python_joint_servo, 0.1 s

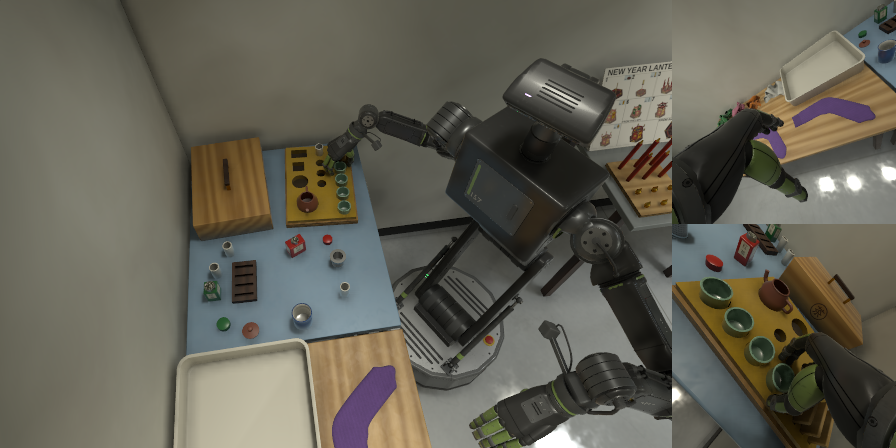R joints -36 12 66 115 59 -73 -38, 151 -540 50, -1 -4 -100, 98 -21 0, 57, tips 14 9 125, 24 80 125, 7 81 125, -10 42 58, -22 41 52. L joints 47 69 -16 117 78 -91 17, 434 338 344, -1 1 -100, -96 29 1, 96, tips 15 12 123, 21 -106 124, 4 -106 125, -13 -107 122, -28 -104 102. Torso joints 461. Base. Camera 773 257 1236, -33 -43 -84, -80 60 0
right.servo_j([-0.629, 0.206, 1.152, 2.008, 1.029, -1.279, -0.659])
right.gripper.move(0.057)
right.move_thumb(0.014, 0.009, 0.125)
right.move_index(0.024, 0.080, 0.125)
right.move_middle(0.007, 0.081, 0.125)
right.move_ring(-0.010, 0.042, 0.058)
right.move_little(-0.022, 0.041, 0.052)
left.servo_j([0.816, 1.200, -0.280, 2.037, 1.357, -1.588, 0.304])
left.gripper.move(0.096)
left.move_thumb(0.015, 0.012, 0.123)
left.move_index(0.021, -0.106, 0.124)
left.move_middle(0.004, -0.106, 0.125)
left.move_ring(-0.013, -0.107, 0.122)
left.move_little(-0.028, -0.104, 0.102)
torso.move(0.461)
base.move(0.000, 0.000, 0.000)

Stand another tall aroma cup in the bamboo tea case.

right.servo_j([-0.637, 0.220, 1.168, 2.026, 1.040, -1.300, -0.637])
right.move_thumb(0.014, 0.011, 0.125)
right.move_index(0.023, 0.082, 0.125)
right.move_middle(0.007, 0.083, 0.125)
right.move_ring(-0.010, 0.042, 0.061)
right.move_little(-0.021, 0.039, 0.058)
